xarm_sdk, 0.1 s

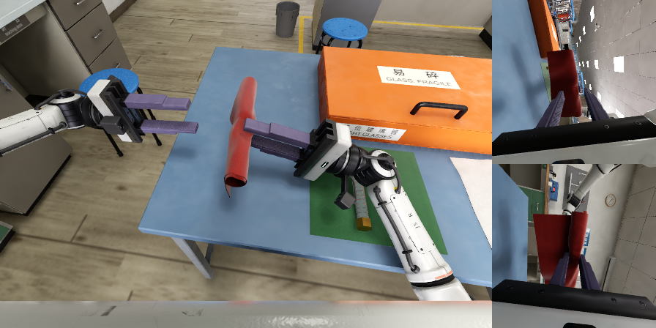R 430 -5 149, 14 96 25, -3 -25 97, 25. L 476 114 144, -15 -99 7, 1 7 100, 50. Base. Head 0 55. Camera 142 0 458, 57 0 -82, 0 -100 0
right.set_servo_cartesian([430.1, -4.6, 148.6, 75.2, -0.2, 171.8])
right.set_gripper_position(166)
left.set_servo_cartesian([475.8, 114.5, 144.5, 85.8, 0.0, -8.4])
left.set_gripper_position(330)
base.move(0.0, 0.0, 0.0)
head.move(0.0, 55.0)

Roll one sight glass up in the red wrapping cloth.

right.set_servo_cartesian([430.1, -4.6, 148.9, 75.2, -0.2, 171.8])
right.set_gripper_position(113)
left.set_servo_cartesian([473.2, 92.2, 142.6, 83.2, -0.1, -8.4])
left.set_gripper_position(303)
base.move(0.0, -0.1, 0.0)
